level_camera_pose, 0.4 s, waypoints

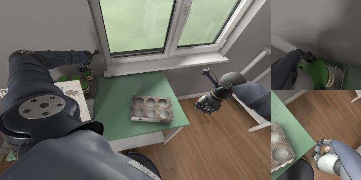R 312 499 255, -59 77 -26, 70 64 31, 0, tips 33 78 95, 29 109 121, 5 40 64, -10 37 59, -22 38 54. L -391 579 642, 0 100 0, 86 0 -52, 65, tips 16 -9 124, 23 -89 125, 6 -89 125, -10 -40 61, -21 -39 55. Head 36 52. Camera 1436, 0 79 62, 100 0 0
R578625314441577474570564531000t500500500i500500500m500500500r500500500l500500500 L402645410500600500586500448065t500500500i500500500m500500500r500500500l500500500 E500500

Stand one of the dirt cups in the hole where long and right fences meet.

R578625313441577474570564531000m500500501 L425629407500600500567500425050t500486499i500506500m500510499r500499497l500500497
